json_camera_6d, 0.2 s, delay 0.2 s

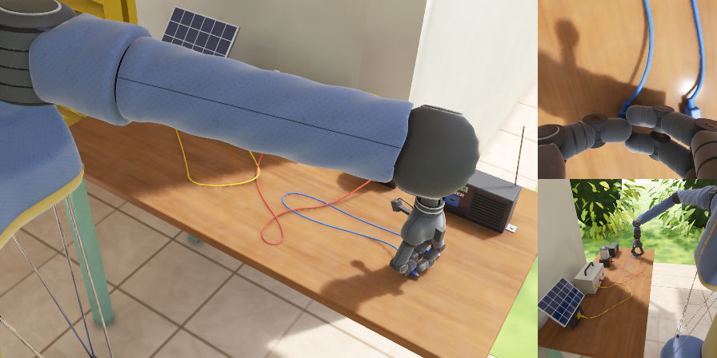R 324 203 1426, -5 79 61, 77 -36 52, 0, tips 0 -8 152, 15 8 156, -15 8 156. Base. Camera 1068, 2 -77 -63
{"arm": {"position": [0.324, 0.203, 1.426], "rotation": [-0.636, -0.499, 0.589, 0.770, -0.362, 0.525], "gripper": 0.000, "thumb": [0.000, -0.008, 0.152], "index": [0.015, 0.008, 0.156], "middle": [-0.015, 0.008, 0.156]}, "base": [0.000, 0.000, 0.000]}

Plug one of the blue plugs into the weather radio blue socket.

{"arm": {"position": [0.311, 0.212, 1.419], "rotation": [-0.636, -0.498, 0.590, 0.761, -0.276, 0.588], "gripper": 0.013, "thumb": [0.000, -0.018, 0.160], "index": [0.015, 0.016, 0.160], "middle": [-0.015, 0.015, 0.160]}, "base": [0.000, 0.000, 0.001]}
